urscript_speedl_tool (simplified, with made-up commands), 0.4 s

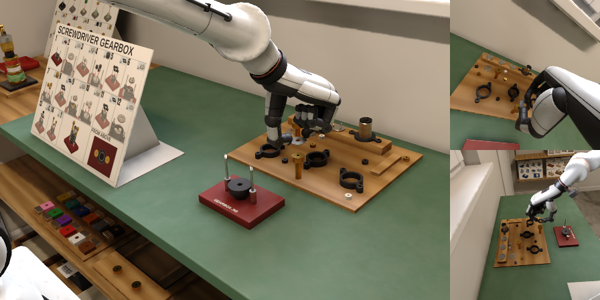R 104 472 860, -3 100 6, 88 -1 48, 12, tips 24 43 155, 25 89 156, 9 64 89, -15 61 79, -32 60 72. Base. Camera 566, -4 49 87, 100 8 0

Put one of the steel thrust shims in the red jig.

speedl(in_tool([0.004, -0.092, -0.024, 0.04, 0.00, -0.68]), a=5)
rq_move(255)
set_thumb([0.000, 0.000, 0.000])
set_index([0.000, 0.000, 0.000])
set_middle([0.000, 0.000, 0.000])
set_ring([0.000, 0.000, 0.000])
set_little([0.000, 0.000, 0.000])
set_base([0.000, 0.000, 0.000])
